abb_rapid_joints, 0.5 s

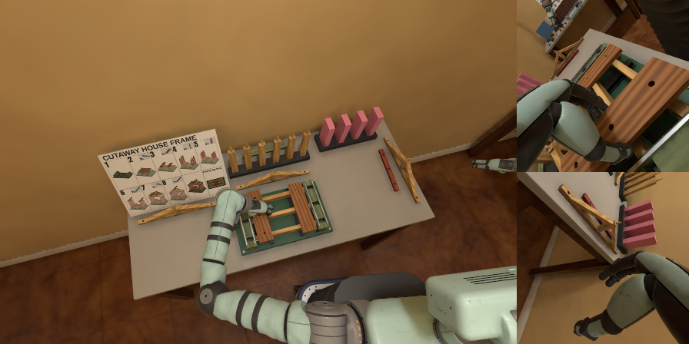R joints 34 70 -24 60 132 -73 -79, 539 -514 123, 36 -14 -92, 35 94 -1, 61, tips 13 3 104, 18 76 105, 3 76 105. L joints 22 68 -17 92 132 -91 -46, 425 364 108, 0 -1 -100, -12 99 -1, 49, tips 16 -6 104, 18 -68 105, 4 -67 105. Torso joints 252. Base. Camera 104 375 1175, 42 -2 -91, -7 -100 -2
T_ROB_R: MoveAbsJ [34.3,70.0,-24.1,60.0,132.3,-72.9,-79.4], vmax, fine, tool0;
T_ROB_R: g_MoveTo 60.5;
T_ROB_R: Set_thumb [12.8,2.6,104.4];
T_ROB_R: Set_index [18.0,75.5,105.4];
T_ROB_R: Set_middle [3.3,75.8,105.3];
T_ROB_L: MoveAbsJ [21.9,67.8,-16.9,91.7,131.8,-91.3,-46.2], vmax, fine, tool0;
T_ROB_L: g_MoveTo 48.8;
T_ROB_L: Set_thumb [16.1,-6.0,104.3];
T_ROB_L: Set_index [17.8,-68.2,105.2];
T_ROB_L: Set_middle [3.8,-66.6,105.3];
Set_torso [252.5];
Set_base [0.0,0.0,0.0];

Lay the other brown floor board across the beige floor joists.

T_ROB_R: Set_thumb [12.6,2.6,104.4];
T_ROB_R: Set_index [18.0,75.7,105.4];
T_ROB_R: Set_middle [3.6,75.7,105.3];
T_ROB_L: MoveAbsJ [22.0,67.3,-17.2,91.3,131.5,-91.5,-46.8], vmax, fine, tool0;
T_ROB_L: g_MoveTo 34.2;
T_ROB_L: Set_thumb [16.1,-22.8,103.0];
T_ROB_L: Set_index [17.8,-63.0,104.5];
T_ROB_L: Set_middle [4.1,-54.3,102.3];
Set_base [0.1,-0.1,0.0];
